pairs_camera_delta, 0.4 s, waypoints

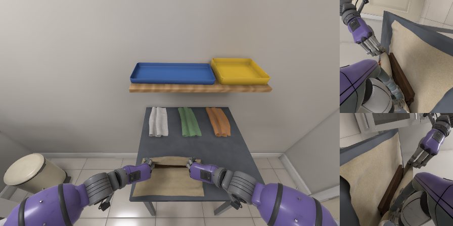R 115 235 591, -1 -3 100, -100 0 -1, 0, tips 16 44 122, 21 56 125, 4 53 124, -12 50 122. L -112 237 588, -1 -2 100, -100 0 -1, 0, tips 16 -44 122, 21 -57 125, 4 -54 124, -13 -51 122. Base. Head 0 45. Camera 631, 0 -71 -70

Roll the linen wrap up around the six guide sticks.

R: position x=+0 y=+13 z=+5 rotation rx=+0.1 ry=+0.1 rz=+0.0 thumb thumb_x=+1 thumb_y=+8 thumb_z=-3 index index_x=-1 index_y=-7 index_z=-3 middle middle_x=+0 middle_y=-2 middle_z=-1 ring ring_x=+0 ring_y=+0 ring_z=+0 | L: position x=-1 y=+13 z=+5 rotation rx=+0.3 ry=-0.2 rz=+0.0 thumb thumb_x=+1 thumb_y=-8 thumb_z=-3 index index_x=-1 index_y=+8 index_z=-3 middle middle_x=+0 middle_y=+1 middle_z=-1 ring ring_x=+0 ring_y=+0 ring_z=+0 | base forward=+0 left=+0 turn_left=+0.0 | head pan=+0.0 tilt=-0.5
